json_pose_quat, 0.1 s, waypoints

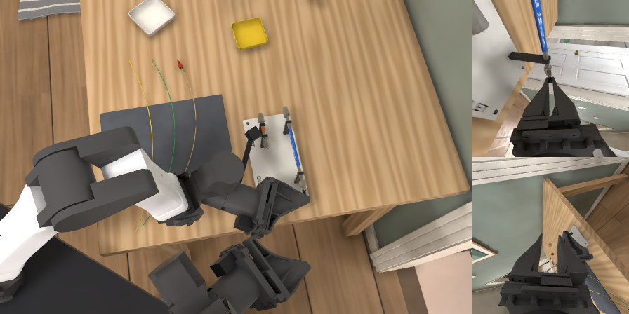R 310 -122 171, 86 -26 -43, -32 38 -87, 30. L 448 -76 64, 22 -93 -28, 19 -24 95, 8. Camera 201 -80 912, 29 17 -94, 49 -87 -1
{"right": {"position": [0.310, -0.122, 0.171], "rotation": [0.375, -0.406, 0.743, -0.378], "gripper": 0.030}, "left": {"position": [0.448, -0.076, 0.064], "rotation": [0.598, 0.788, 0.145, 0.032], "gripper": 0.008}}

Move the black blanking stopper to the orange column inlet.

{"right": {"rotation": [0.376, -0.407, 0.740, -0.380]}, "left": {"position": [0.443, -0.080, 0.062], "rotation": [0.597, 0.788, 0.146, 0.032], "gripper": 0.003}}
